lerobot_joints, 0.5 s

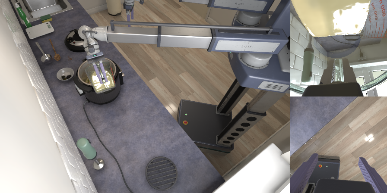R joints 0 149 194 0 -90 0, 795 -170 303, 0 0 -100, 0 -100 0, 80. L joints 9 221 216 -45 -110 -71, 776 439 381, -44 60 -67, -81 -58 0, 15. Torso joints 963. Camera 463 967 1118, 10 -54 -83, -98 -20 1
{"right_j1.pos": 0.0, "right_j2.pos": 148.6, "right_j3.pos": 193.7, "right_j4.pos": 0.0, "right_j5.pos": -90.0, "right_j6.pos": 0.0, "right_grip.pos": 100, "left_j1.pos": 8.6, "left_j2.pos": 221.2, "left_j3.pos": 215.8, "left_j4.pos": -44.6, "left_j5.pos": -109.9, "left_j6.pos": -71.1, "left_grip.pos": 19, "t1.pos": 962.7}

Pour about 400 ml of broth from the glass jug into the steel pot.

{"right_j1.pos": 0.0, "right_j2.pos": 148.2, "right_j3.pos": 193.4, "right_j4.pos": 0.0, "right_j5.pos": -90.0, "right_j6.pos": 0.0, "right_grip.pos": 100, "left_j1.pos": 10.5, "left_j2.pos": 212.9, "left_j3.pos": 207.5, "left_j4.pos": -38.1, "left_j5.pos": -106.1, "left_j6.pos": -70.1, "left_grip.pos": 0, "t1.pos": 963.1}
